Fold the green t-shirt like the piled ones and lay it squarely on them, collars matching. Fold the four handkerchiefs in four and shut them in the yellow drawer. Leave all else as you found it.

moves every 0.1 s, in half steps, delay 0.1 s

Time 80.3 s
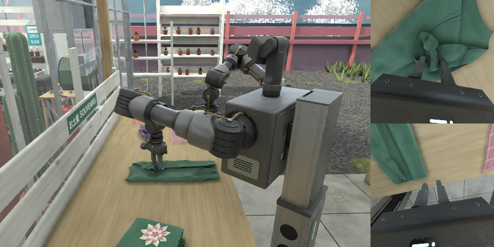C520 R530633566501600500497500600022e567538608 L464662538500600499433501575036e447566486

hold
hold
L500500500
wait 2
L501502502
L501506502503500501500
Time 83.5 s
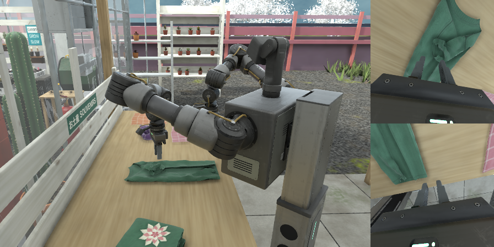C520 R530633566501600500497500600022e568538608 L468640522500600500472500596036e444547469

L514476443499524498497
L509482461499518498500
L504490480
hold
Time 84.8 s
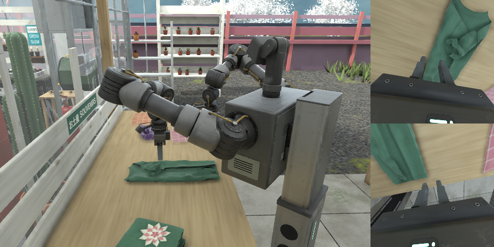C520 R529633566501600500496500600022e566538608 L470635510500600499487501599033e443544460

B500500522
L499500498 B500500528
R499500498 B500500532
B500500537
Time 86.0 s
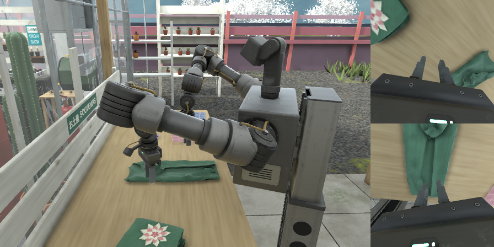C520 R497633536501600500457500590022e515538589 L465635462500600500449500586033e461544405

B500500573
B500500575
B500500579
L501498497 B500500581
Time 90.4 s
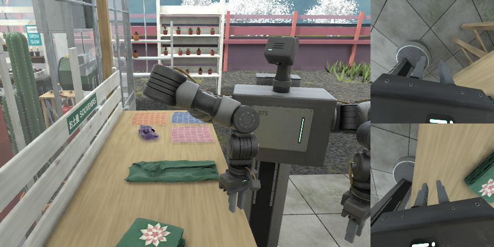C520 R538632426500600500413500450022e484538439 L614635399500600500418500443033e671544398

B489500499
B498500496
B500500489
B498500481
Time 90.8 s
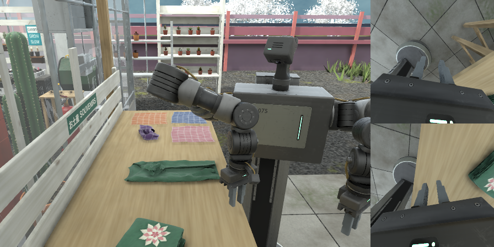C520 R537633429500600501413500451022e483538443 L613636401500600500417500444033e670544400

B496500473
L499496507 B495500465
B494501458
R497502499 B493501452
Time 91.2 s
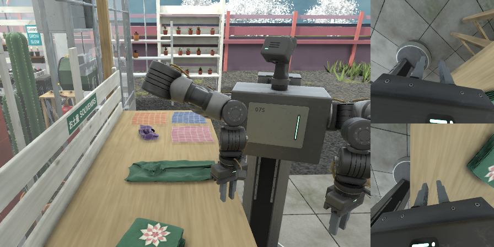C520 R529633438500600501408500460022e477538457 L602635402500600500412500452033e658544395

L497500499 B492501446
B492501440
L499498503 B491501435
B490501431
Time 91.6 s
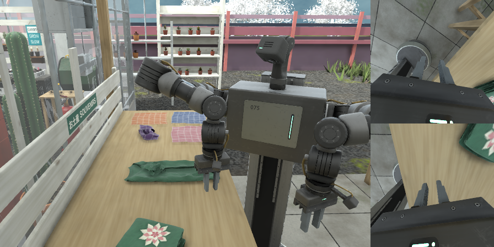C520 R517633454500600501403500477022e469538482 L582635406500600500405500469033e636544389

B490501427
B490501423
R499498503 B489501420
B488501418
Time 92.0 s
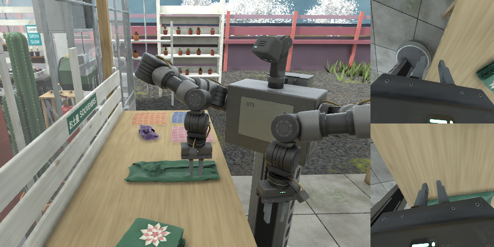C520 R505633478500600501400500501022e465538516 L557635416500600500400501492033e606544387

L499498503 B488501418
B488501417
B489501417
B489501418
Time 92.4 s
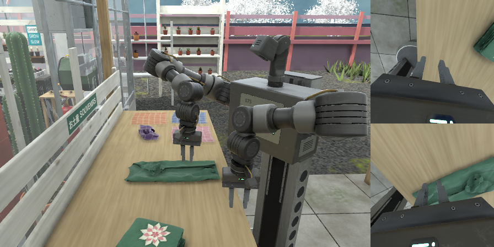C520 R500633506500600501403500526022e470538554 L535635433500600500401500517033e575544393

B489501420
B489501422
B490501425
L502500499 B490501429
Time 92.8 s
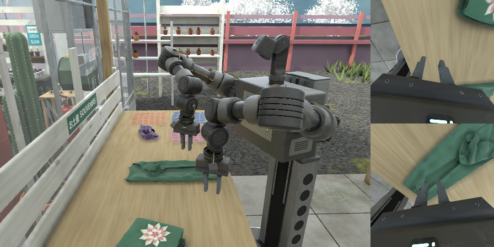C520 R501633533501600501412500548022e484538586 L518635454500600500408501540033e547544405

B491501434
B492501439
R501500497 B492501444
B493501452
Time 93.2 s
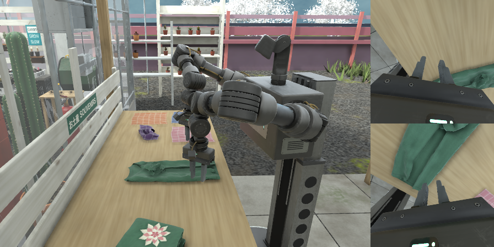C520 R506633554501600500423500563022e500538609 L508635473500600500417501556033e528544420

L502500499 B494501458
L501500497 B495501464
R499500498 B496501472
R499500498 B498501480
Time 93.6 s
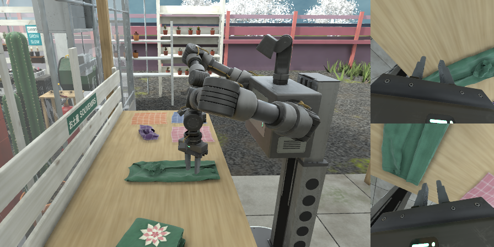C520 R512633565501600500430500571022e511538621 L505635485500600500424501565033e518544430

L501500497 B499501487
B500501494
R499500498
hold
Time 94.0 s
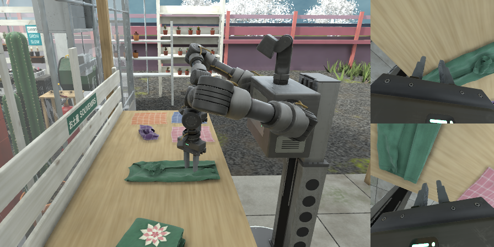C520 R512633567501600500432500573022e513538623 L504635487500600500425500567033e516544432

hold
hold
R504502498500508500500 L504502505500498500500 B500500500
R505504498499516498500 L508504507502494499500
R508508494497526499500 L512506512503492501500
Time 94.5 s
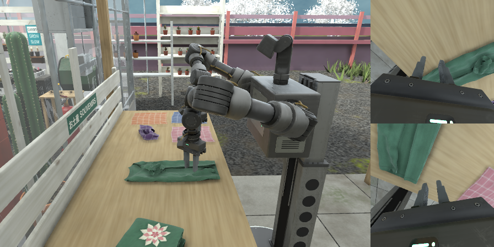C520 R513633567501600500434500575022e513538623 L504635488500600500425500566033e516545432

R510510493497532497500 L516508517503490501500
R515510493497536497500 L520508520503488501500
R515510493497538497503 L519508518504488500500
R514510492497538499500 L519510518504488500500
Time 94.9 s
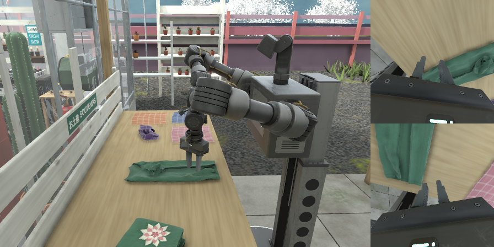C520 R515635566502600498454503589022e512541624 L508637491500600502420499560033e515546433

R512510492497536497500 L516510517504488500500
R512510492497536497500 L517508519502488499500
R513510494497538497500e498506501 L517508519502488499500
R515510493497538497500 L518508520503488501500
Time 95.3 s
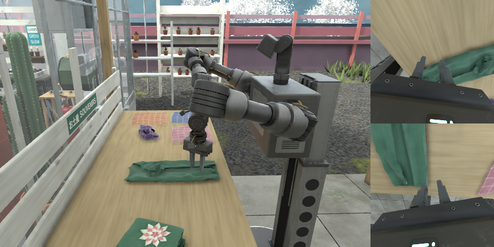C520 R518637564503600495479506598025e511543624 L511639495499600504415497553033e513547436

R512510492498536496500 L519510518504488500500
R511510491498536496500 L518510516504488500500
R512512492497536499500 L518510516504488500500
R514512492497536499500 L517508519503488501500
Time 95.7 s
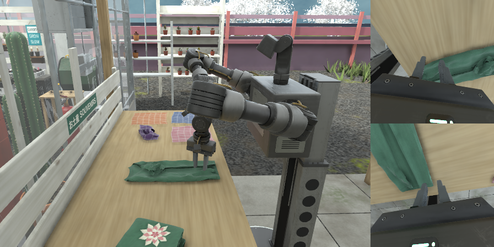C520 R520639563503600492505508600025e510545624 L515641498499600507411496545033e512549438

R515510493497538497503 L518508520503488501500
R512510492497538497500 L520508520504488500500
R512510492497536497500 L519508518504488500500
R512510492497536497500e499502492 L519510518504488498500
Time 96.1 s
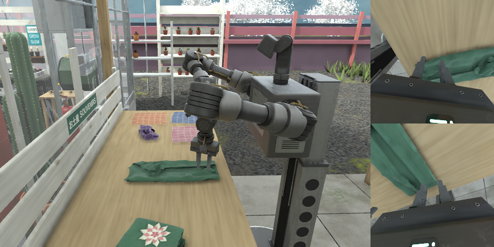C520 R523642561502599489532510594028e509548623 L518643503497600509407494537033e510551441

R512510492497536497500e499500492 L516510517502488499500
R510510493497538499500e496504491 L517508519503486501500
R513510494497538497500 L517508519503488501500
R512510492497538497500 L517508519504488500500
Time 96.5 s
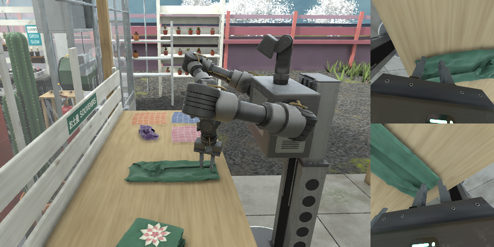C520 R525644560501599487556511582028e508549622 L522645506496599511404493528033e508552446

R512510492497536497500 L516510517504488500500
R512510492499536498500 L518510516504488500500
R512510492498536496503 L519508518503488501500
R512510492497536497500 L519508518503488501500
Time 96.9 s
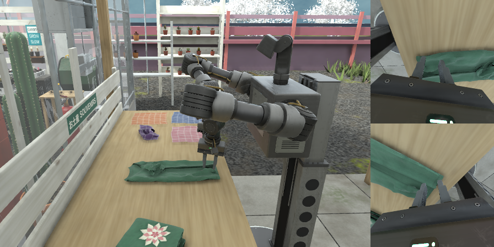C520 R528646558499599485576511565028e507550619 L526647510495599513402492519033e507553451

R511510495497538497500 L517508519503488501500
R511510495497538499500 L517510519504488498500
R512510492497536499500e496496471 L517510519504488498500
R513512490497536497500e505464458 L519510518504488500500
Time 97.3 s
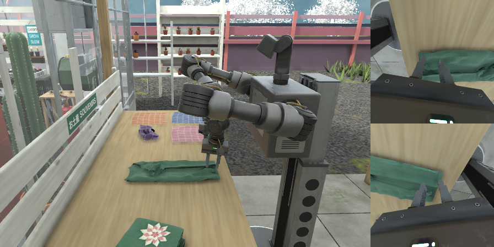C520 R530648557496598483590511542031e506551614 L529649514494599515401492510033e505555457

R513510490497536497500e526406421 L518508516503488501500
R515510493498534496500e553364373 L518508516503488501500
R513508494498532496500e581358328 L515506515503490501500
R505506498499530498500e577404349 L514506511503490501500e500494530
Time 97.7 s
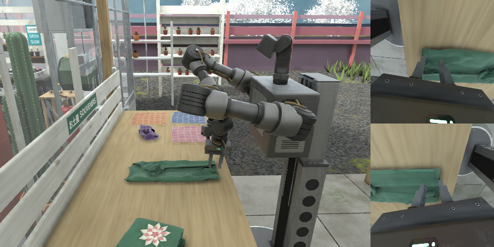C520 R533651556494598483598509518031e515528590 L533650518492598516400492502033e504556464

R500504500499524498500e542462418 L511504510503492501500e503486527
R501506502498516496500 Le504488518
R500504504 L501502508
hold
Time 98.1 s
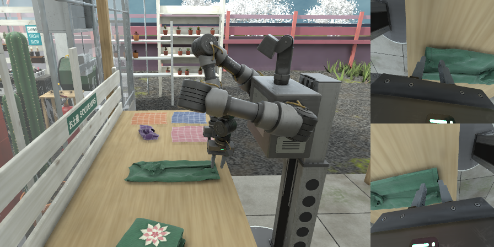C520 R533652555493598483600508503031e521524579 L534651519490598517400491497033e505554469

L501500497
hold
hold
hold
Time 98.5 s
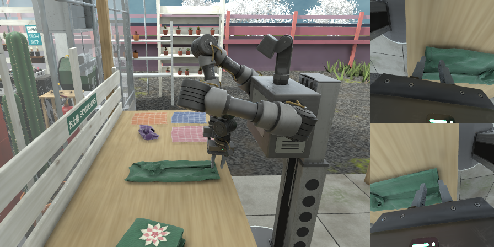C520 R533652555493598483600508503031e521524579 L534651519491598517400491497033e505554468

L499500503
L499500503
L501500502
hold
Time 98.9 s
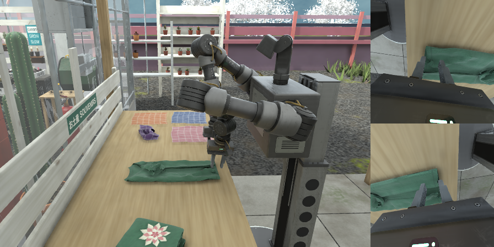C520 R533652555493598483600508503031e521524579 L534651520491598517400491497033e505554469

hold
L500502500
R502504499 L503506501
R505510498 L506512504499500498500
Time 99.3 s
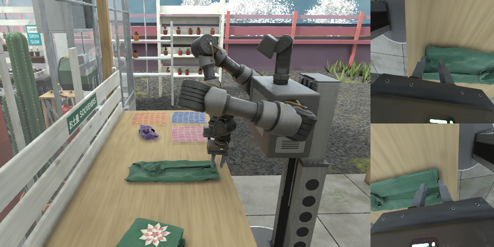C520 R533652555493598483600508503031e521524579 L534652520491598517400491497033e504555469

R506518495498498501500 L509522505
R506524495e477534497 L510528507501498497500
R505530498498500501500e468544508 L509532505
R506532499e465550516 L508532503501500497500
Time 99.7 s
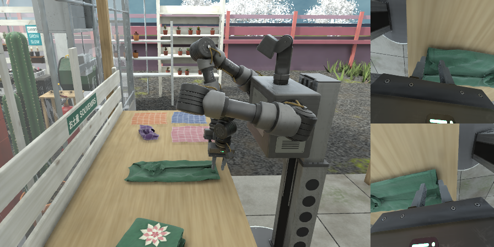C520 R535656554493598482600508504031e516530579 L536656521492598517400493496033e503561472

R504532500e465554520 L505534502
R502530499e468552521 L503532501
R500526500e472544521 L502526499
R500520500e481534515 L500518500
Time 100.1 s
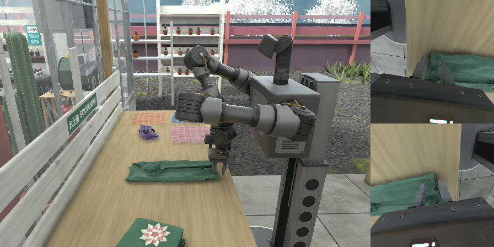C520 R535662554493598482600508503031e510541583 L537663521493598517400493497033e502568472

R500510500e492518506 L500510500
Re498504501
R500500500
hold
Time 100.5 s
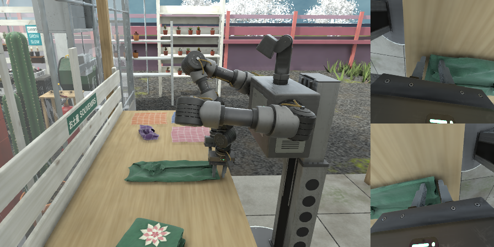C520 R535664554492598482600508503031e509543584 L537665521493598517400493497033e502569472

hold
hold
R500502500 L500502500
R499504498 L500504500
R499506498 L500506500
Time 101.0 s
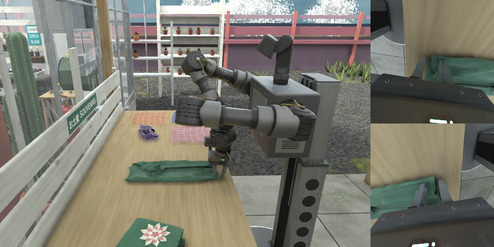C520 R535665554492598482600508503031e508544584 L537665521493598517400493497033e502570472

hold
R500504500 L501504502
R500504500 L501504502
R500506500 L500506500
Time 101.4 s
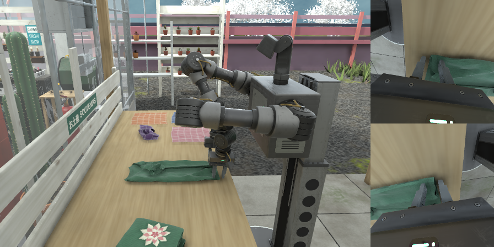C520 R535666554492598482600508503031e508545583 L537666522493598517400493497033e502571473

R499504498500500500496 L498504501500500500494
R497504499 L497504499
R496504500500500500495 L496504500500500500489
R496504500 L496504500
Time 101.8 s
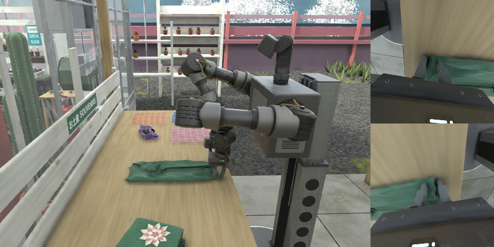C520 R534666554492598482600509503022e508546584 L536667522492598518400493497022e502571472

R496504500499500498495 L496504500499500498495
R493502499 L496502500
R494504501499500498491 L494504501499500498491
R491504500500500500492 L491504500500500500491
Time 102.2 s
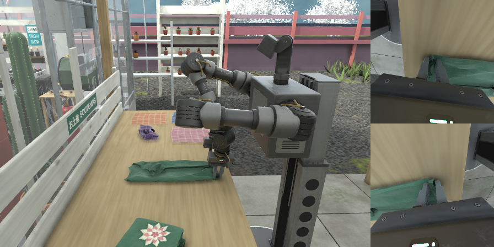C520 R533666554492598481600508503008e507546585 L535667522493598517400493497008e502571471

R493504499500500500495 L491504500
R491504500 L491504500500500500495
R491504500 L491502500
R494504501
